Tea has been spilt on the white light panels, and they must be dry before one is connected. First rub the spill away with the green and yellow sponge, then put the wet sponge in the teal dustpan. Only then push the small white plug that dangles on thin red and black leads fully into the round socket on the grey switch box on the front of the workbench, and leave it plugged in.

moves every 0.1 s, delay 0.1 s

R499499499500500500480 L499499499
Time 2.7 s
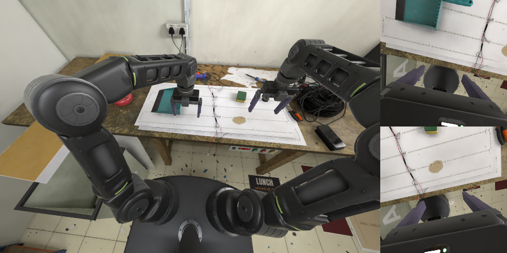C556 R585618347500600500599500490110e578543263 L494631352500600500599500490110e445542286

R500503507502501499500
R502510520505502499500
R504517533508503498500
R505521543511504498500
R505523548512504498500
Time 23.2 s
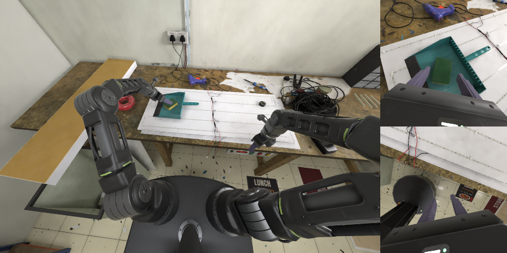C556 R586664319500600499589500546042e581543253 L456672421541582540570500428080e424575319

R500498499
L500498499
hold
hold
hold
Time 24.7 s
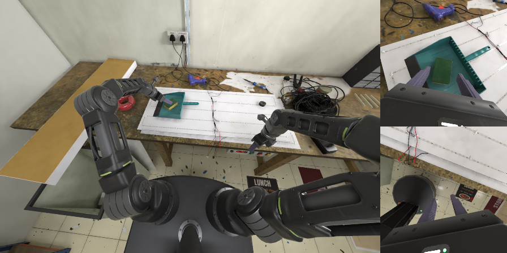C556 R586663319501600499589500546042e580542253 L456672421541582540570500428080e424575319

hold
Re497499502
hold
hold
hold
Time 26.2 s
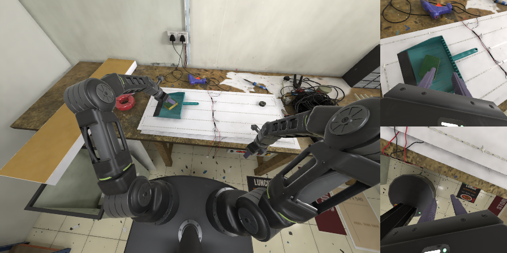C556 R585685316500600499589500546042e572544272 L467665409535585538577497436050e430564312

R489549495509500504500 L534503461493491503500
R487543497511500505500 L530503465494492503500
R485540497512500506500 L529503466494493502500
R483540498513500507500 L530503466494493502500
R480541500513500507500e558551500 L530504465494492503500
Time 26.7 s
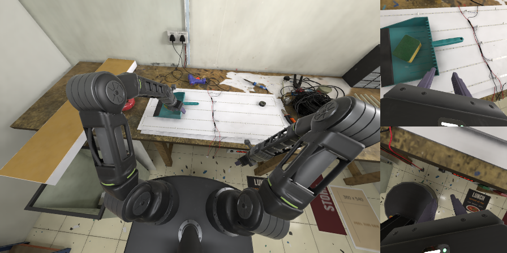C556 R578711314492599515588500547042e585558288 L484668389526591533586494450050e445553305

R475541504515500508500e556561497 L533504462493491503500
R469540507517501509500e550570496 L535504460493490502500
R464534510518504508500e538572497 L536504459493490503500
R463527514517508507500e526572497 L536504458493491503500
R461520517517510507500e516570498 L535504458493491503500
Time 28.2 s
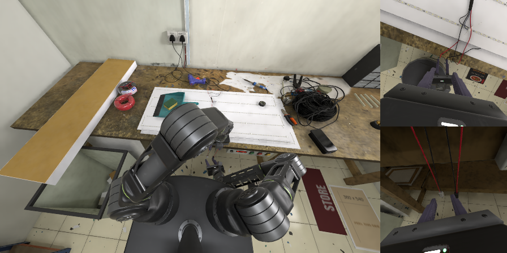C556 R535742331484564575598500521042e607642289 L536688328501600503600499503050e497556281

L498537492497497500500
L498520495
L498505498500499499500
L499499499
hold
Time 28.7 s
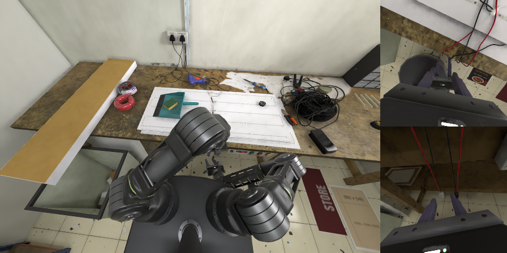C556 R535742331484564575598500520042e607642289 L536701325500600500600500507050e503565287

hold
hold
R500500500
L498499500
hold
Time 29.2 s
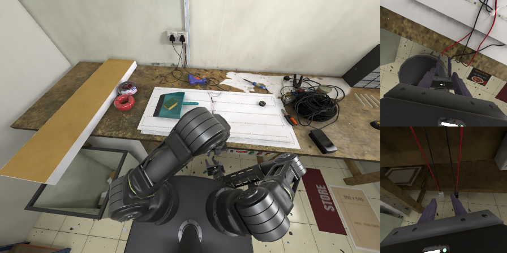C556 R535742331484564575598500520042e607642289 L536701325500600500600500507050e503565287

R499499500
hold
hold
R495505507500500500488
R491509514
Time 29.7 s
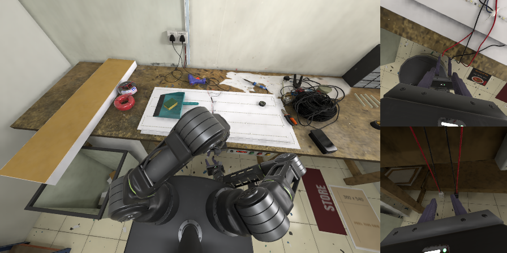C556 R535743331484564575598500520042e607642289 L535701325500600500600500507050e503565287

R492506517
R494502516
R497500509
hold
hold
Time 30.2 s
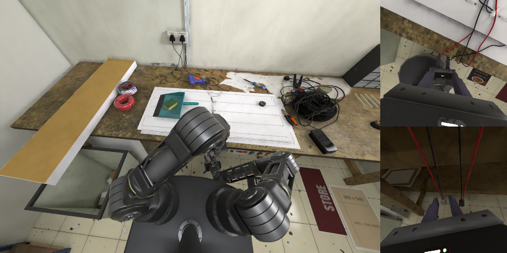C556 R532745339484564575598500520030e604644293 L535701325500600500600500507050e503565287

R499499500500500500470
hold
hold
R500499499
R500498497
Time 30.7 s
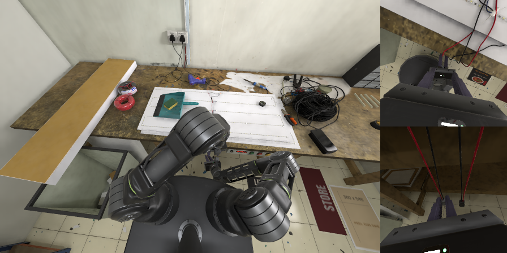C556 R532745339484564575598501520012e604644293 L535701325500600500600500507050e503565287

R498495490e504501495
R498493485e504502493
R499495489
R499498496
hold
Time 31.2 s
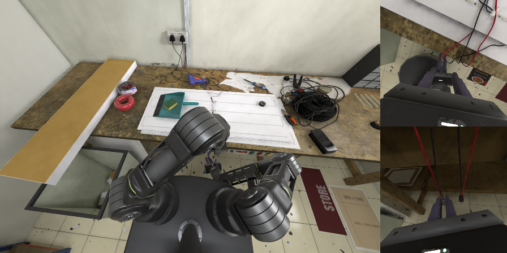C556 R531743334484564575598501520012e605644291 L535701325500600500600500507050e503565287

hold
R503495498505497496500
R508492496509493492500
R510490495511492491500e509503487
R511489495513491490500e515508473
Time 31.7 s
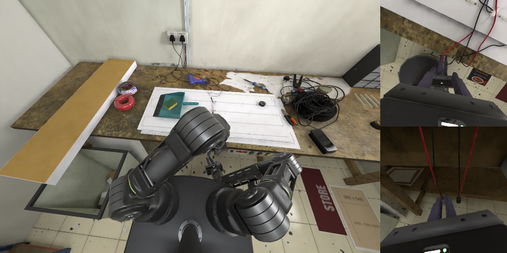C556 R534741333483559579596491527012e605644291 L535701325500600500600500507050e503565287

R512488494514491489500e516508469
R512488494513491489500e515505469
R511489495513491490500e514504468
R511489494513491490500e513502468
R511489494513491490500e510500473
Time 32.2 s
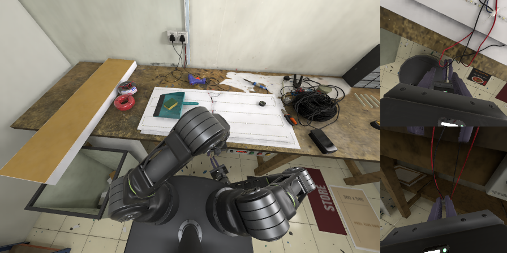C556 R540736331480544588587468536012e613646275 L535701325500600500600500507050e503565287

R511488494513490490500e508498477
R511488495514490489500e507497481
R512489495514491489500e506495488
R511489495513491490500e505496486
R512488496513491490500e505495487
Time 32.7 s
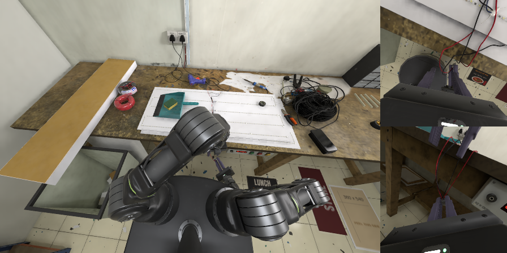C556 R547729328470525592569439539012e618645264 L535701325500600500600500507050e503565287

R513488496513491490500e505493491
R512488496513491490500e505493489
R513488496513491489500e504494488
R513489497513491489500e504494488
R513489497513491490500e503495493
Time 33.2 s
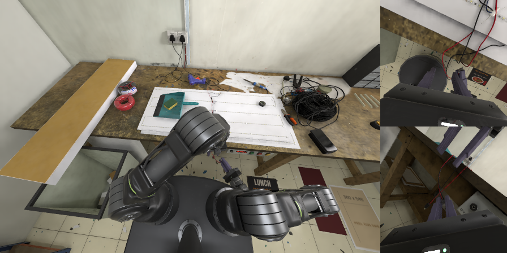C556 R553724326459511590551420533012e621642257 L535701325500600500600500507050e503565287

R513488498513491490500e503495494
R513488498513491490500e503495489
R513489498513491490500e502497487
R514490497513491489500e501498491
R513490497513491489500e501497493
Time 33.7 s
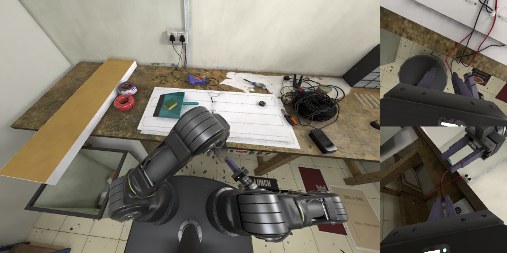C556 R561718325444499583529406518012e622639252 L535701325500600500600500507050e503565287

R513490500512491491500e501497498
R512491503510492492500
R509492505508495494500
R506494506506497496500
R504496504503498498500
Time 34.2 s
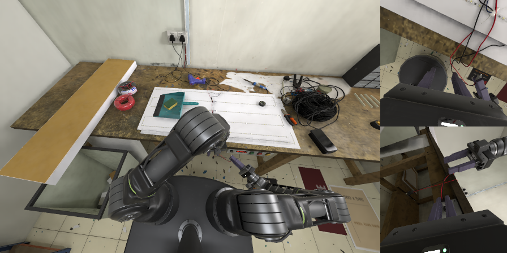C556 R568713326432493573510401500012e623637252 L535701325500600500600500507050e503565287

hold
hold
hold
R499501503
R500503506
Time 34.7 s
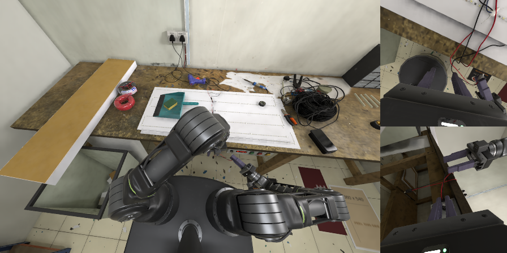C556 R569712327431493572509400499012e623636253 L535701325500600500600500507050e503565287

R500502506
R500500504
hold
hold
R499499500
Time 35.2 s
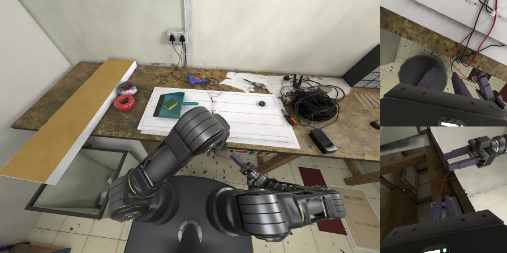C556 R569713329431493572509400499012e622638255 L535701325500600500600500507050e503565287

R499499501
R500499502
R500500502
R500500504
R500500506
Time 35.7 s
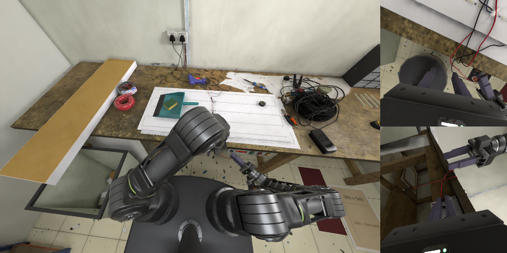C556 R570713330430493571509400499012e622638256 L535701325500600500600500507050e503565287

R500500507
R500500508
R500500508
hold
hold
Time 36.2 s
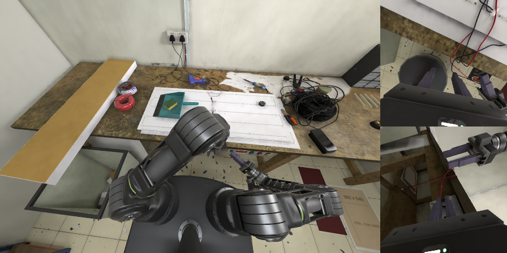C556 R570713332430492571510400499012e622638257 L535701326500600500600500507050e503565287

R500500501
R499500498
hold
hold
hold
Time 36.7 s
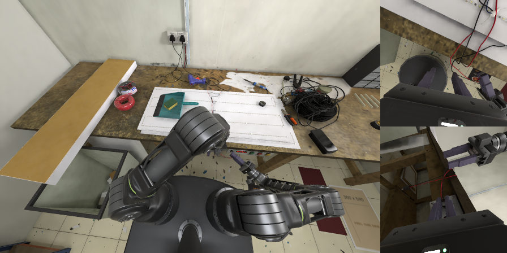C556 R570713332431493572509400499012e622638256 L535701325500600500600500507050e503565287

R499500499
R499500499500500499520
hold
hold
hold
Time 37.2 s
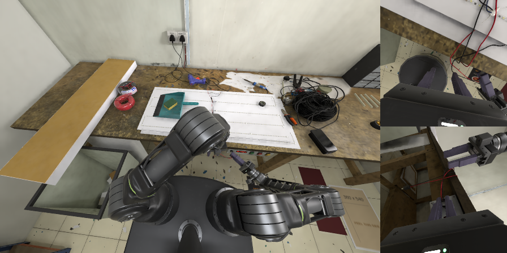C556 R570713332431493572509400498012e622638256 L535701325500600500600500507050e503565287

hold
hold
R500499499 L499498500
R504499495 L499493500
R508500490e501501488 L499487499
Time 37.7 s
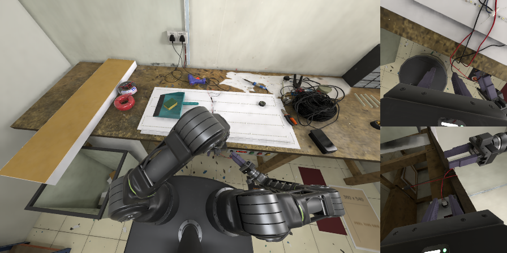C556 R570713331431493572509400499032e622638256 L535701325500600500600500507050e503565287

R513502485e500504481 L500482498
R518504480e500503484 L500480499
R522509476e498507486 L499479500
R523513475e495514481 L498479500
R518511480e493515478 L499482499
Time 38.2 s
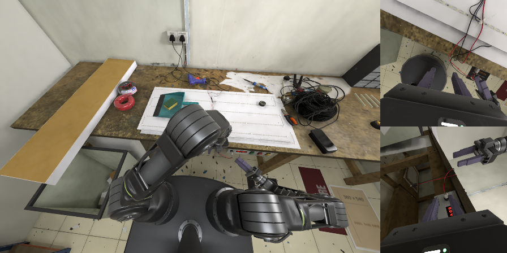C556 R580717321431493572508400499032e622640249 L535690325500600500600500507050e499559283

R511507487e493513479 L499488499
R505503493e496508487 L499494499
Re498503495
L499499500
hold
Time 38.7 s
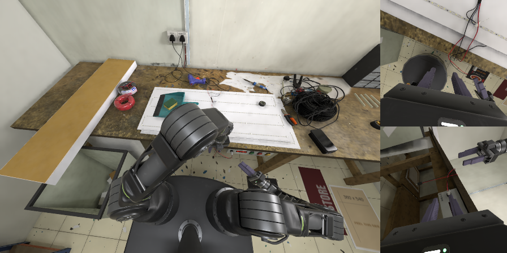C556 R584720316431493572509400499032e619645240 L535686325500600500600500507050e497556281

hold
hold
hold
hold
hold
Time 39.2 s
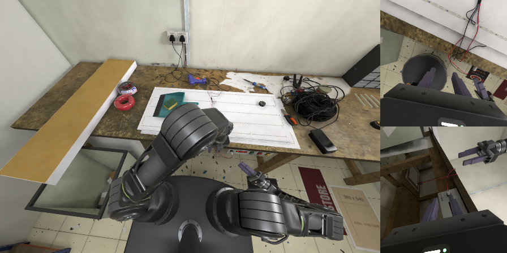C556 R584720316431493572509400499032e619645240 L535686325500600500600500507050e497556282

hold
hold
hold
hold
hold
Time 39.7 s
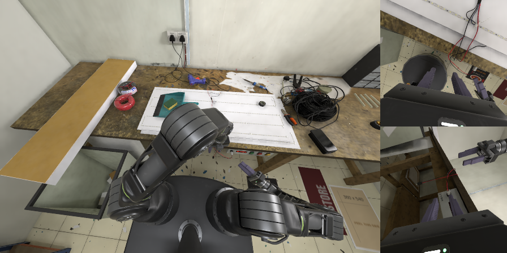C556 R584720316431493572509400499032e619645240 L535686325500600500600500507050e497556282

hold
hold
